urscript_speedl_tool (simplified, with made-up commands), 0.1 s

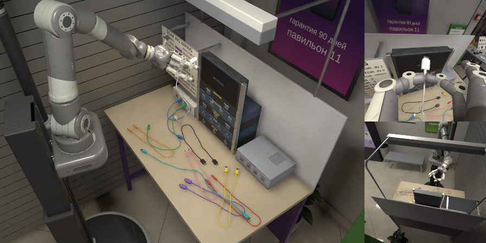R 21 831 1267, 90 41 17, 23 -10 -97, 0, tips 0 -11 158, 30 94 176, 0 8 160, -30 95 176. Camera 1338, 0 69 73, 100 0 0

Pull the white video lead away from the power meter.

speedl(in_tool([0.148, -0.079, -0.124, -0.16, 0.09, 0.09]), a=5)
rq_move(254)
set_thumb([0.000, 0.000, 0.000])
set_index([0.000, 0.000, 0.000])
set_middle([0.000, 0.000, 0.000])
set_ring([0.000, 0.000, 0.000])
